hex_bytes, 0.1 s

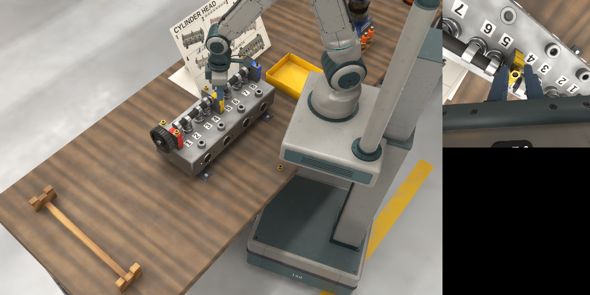R -3 1106 1062, 1 100 0, 0 0 -100, 22. Base. Camera 1312, 0 80 61, 100 0 0

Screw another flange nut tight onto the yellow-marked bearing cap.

8007FB8008027FF74EC0D800800800
